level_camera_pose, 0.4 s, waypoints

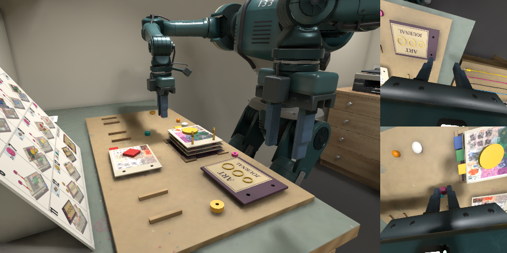R -91 208 748, -1 100 1, 45 1 -89, 17. L 156 155 358, 0 100 0, 44 0 -90, 48. Base. Camera 1097, 0 32 95, 100 1 0
R477552437499600501545501411017 L539539339500600500544500410048 B500500500

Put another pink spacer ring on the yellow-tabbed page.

R496545405500600500545500411011
